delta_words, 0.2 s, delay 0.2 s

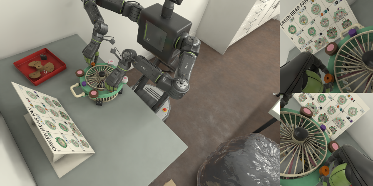R -194 829 837, 0 100 3, -57 2 -82, 10, tips 15 30 124, 15 66 126, 7 43 71, -10 40 64, -21 39 58. L -62 825 650, -1 100 1, 68 0 74, 9, tips 15 -29 125, 15 -65 126, 6 -43 71, -10 -40 63, -21 -39 58. Base. Camera 962, 9 79 60, 99 -12 0

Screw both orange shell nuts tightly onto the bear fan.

R up 1 near 1 cw 16 close 10t501507498i501490497m500500499r500500499l500500500 L down 1 cw 16 close 9t502490497i501510497m500500499r500500499l501500499 B500500500
